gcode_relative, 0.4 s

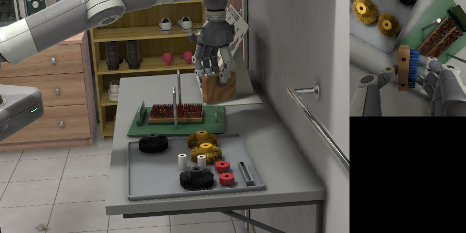R 579 467 175, -2 0 -100, -81 58 1, 40, tips 0 -32 175, 30 31 178, 0 31 178, -30 31 178. Camera 1124 -1166 690, -37 86 -35, 93 37 -5

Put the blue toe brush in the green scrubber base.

G91 G1 X-18.5 Y30.0 Z-12.2 A0.2 B0.5 C16.2 S25.4
